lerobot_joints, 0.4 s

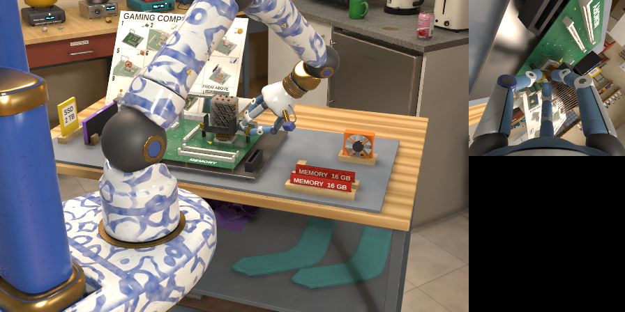R joints 0 42 -7 92 45 77 -150, 506 123 82, -26 66 -71, -42 58 70, 17, tips 0 -18 147, 14 8 147, -14 8 147. Torso joints 567. Base. Camera -520 -762 638, 67 61 -43, 67 -74 -2
{"j1.pos": 0.0, "j2.pos": 41.8, "j3.pos": -6.7, "j4.pos": 91.6, "j5.pos": 44.8, "j6.pos": 77.2, "j7.pos": -149.9, "grip.pos": 12, "thumb_x.pos": 0.0, "thumb_y.pos": -18.1, "thumb_z.pos": 147.1, "index_x.pos": 13.7, "index_y.pos": 8.3, "index_z.pos": 146.9, "middle_x.pos": -13.5, "middle_y.pos": 7.8, "middle_z.pos": 146.5, "t1.pos": 567.4, "forward.pos": 0.0, "left.pos": 0.0, "turn_left.pos": 0.0}

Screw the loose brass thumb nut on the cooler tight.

{"j1.pos": -0.4, "j2.pos": 41.7, "j3.pos": -7.1, "j4.pos": 91.2, "j5.pos": 44.3, "j6.pos": 77.9, "j7.pos": -147.8, "grip.pos": 16, "thumb_x.pos": 0.0, "thumb_y.pos": -18.8, "thumb_z.pos": 146.0, "index_x.pos": 17.7, "index_y.pos": 10.3, "index_z.pos": 146.9, "middle_x.pos": -18.0, "middle_y.pos": 10.3, "middle_z.pos": 146.5, "t1.pos": 567.5, "forward.pos": 0.1, "left.pos": 0.1, "turn_left.pos": 0.0}
